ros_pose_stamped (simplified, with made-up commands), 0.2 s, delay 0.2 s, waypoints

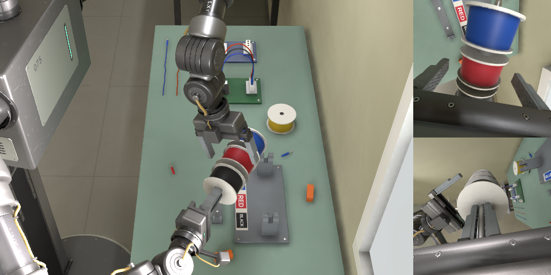R 502 -69 258, 26 97 1, 0 1 -100, 10. L 518 29 290, 33 -8 -94, 91 -25 34, 110. Base. Camera 657 -881 1358, -14 66 -74, 98 21 0
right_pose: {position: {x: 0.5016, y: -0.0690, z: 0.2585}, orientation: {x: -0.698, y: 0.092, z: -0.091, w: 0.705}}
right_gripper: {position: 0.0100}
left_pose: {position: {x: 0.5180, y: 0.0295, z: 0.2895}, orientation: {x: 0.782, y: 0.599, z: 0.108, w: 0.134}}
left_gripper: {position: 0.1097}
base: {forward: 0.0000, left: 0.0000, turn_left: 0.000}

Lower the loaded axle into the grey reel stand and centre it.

right_pose: {position: {x: 0.5013, y: -0.0689, z: 0.2607}, orientation: {x: -0.689, y: 0.091, z: -0.088, w: 0.713}}
right_gripper: {position: 0.0003}
left_pose: {position: {x: 0.5306, y: 0.0276, z: 0.2512}, orientation: {x: 0.782, y: 0.599, z: 0.109, w: 0.136}}
base: {forward: -0.0004, left: 0.0000, turn_left: -0.001}
